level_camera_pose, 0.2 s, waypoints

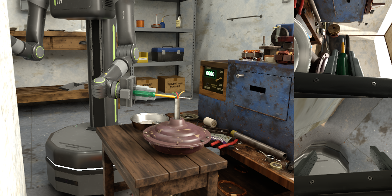R -678 154 1128, 0 100 0, -93 0 37, 110. L 20 191 969, 97 7 -23, 4 -99 -12, 20. Camera 778, 0 21 98, 100 0 0
R330538532500600500407500537110 L505548492597507477504401488020

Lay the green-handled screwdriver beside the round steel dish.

L496550494590494456475411462000
